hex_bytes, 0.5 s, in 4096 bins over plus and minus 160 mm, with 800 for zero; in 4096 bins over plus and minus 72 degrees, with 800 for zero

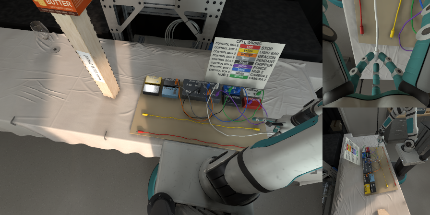R 581 716 234, 8 100 0, 84 -6 54, 97, tips 0 -118 127, 112 -37 129, 8 10 148, -23 31 147, -10 -6 148. Base. Camera 870, 0 88 47, 100 0 0

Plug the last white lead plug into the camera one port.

D344D561E7FB8335157A9800800800800800800800800800800800800800800800800800800
